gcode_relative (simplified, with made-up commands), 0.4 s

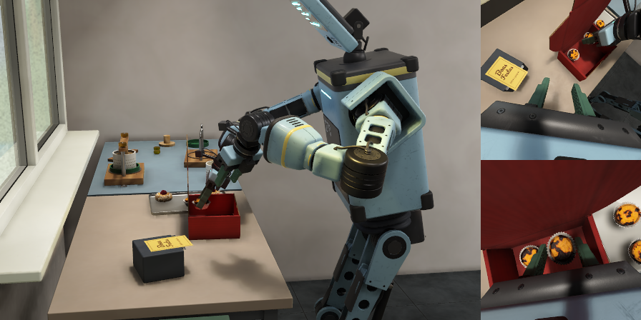R 505 -4 71, 50 -1 -86, -4 -100 -1, 53. L 427 263 226, 37 -46 -81, -79 -62 0, 44. Base. Camera 453 1843 703, -4 -97 -26, -100 4 0

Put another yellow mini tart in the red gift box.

T1 G91 G1 X0.9 Y-0.2 Z-41.3 A0.0 B0.0 C0.0 S52.9
